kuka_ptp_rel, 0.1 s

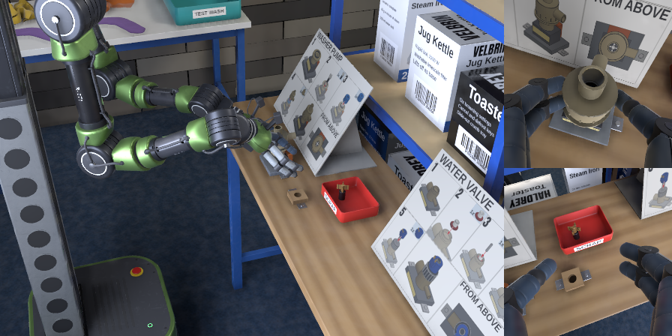R joints 33 -4 121 52 -84 65, 548 -385 1012, 74 -21 -64, -28 -96 0, 70, tips 0 -44 145, 12 43 146, -12 43 147. L joints -50 15 86 -21 -40 140, 578 -177 946, 78 16 -60, 21 -98 1, 48, tips 0 34 145, 12 -31 146, -12 -30 145. Torso joints 667. Base. Camera 54 -1584 1904, 25 78 -58, 95 -31 -1

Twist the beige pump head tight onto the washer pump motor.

R: GRIP(70.3)
L: PTP_REL {A1 1.46, A2 -1.06, A3 1.37, A4 7.86, A5 0.21, A6 -8.72}
L: GRIP(32.8)
